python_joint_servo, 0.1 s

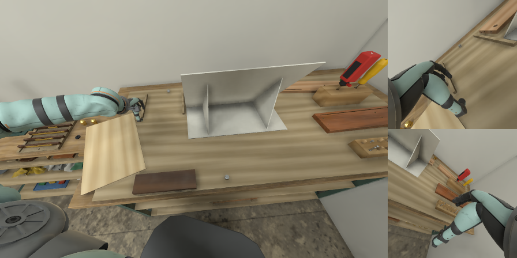R joints 67 145 -53 121 143 -59 18, 350 -457 285, -1 0 -100, 100 0 -1, 81, tips 13 -10 103, 18 89 104, 3 90 105. L joints 47 94 -50 120 64 -60 98, 508 369 60, 12 -12 -98, -94 -32 -8, 37, tips 13 -5 97, 13 -73 99, 5 -37 62. Torso joints 203. Base. Head 15 42. Camera 161 22 478, 59 19 -78, 26 -97 -4
right.servo_j([1.163, 2.524, -0.931, 2.107, 2.497, -1.036, 0.311])
right.gripper.move(0.081)
right.move_thumb(0.013, -0.010, 0.103)
right.move_index(0.018, 0.089, 0.104)
right.move_middle(0.003, 0.090, 0.105)
left.servo_j([0.823, 1.640, -0.867, 2.095, 1.109, -1.040, 1.702])
left.gripper.move(0.037)
left.move_thumb(0.013, -0.005, 0.097)
left.move_index(0.013, -0.073, 0.099)
left.move_middle(0.005, -0.037, 0.062)
torso.move(0.203)
base.move(0.000, 0.000, 0.000)
head.move(0.262, 0.732)

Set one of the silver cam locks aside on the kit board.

right.servo_j([1.167, 2.528, -0.932, 2.107, 2.500, -1.038, 0.309])
left.servo_j([0.946, 1.483, -0.891, 1.909, 1.191, -1.114, 1.447])
left.gripper.move(0.025)
left.move_thumb(0.013, -0.015, 0.090)
left.move_index(0.013, -0.064, 0.091)
left.move_middle(0.005, -0.036, 0.062)
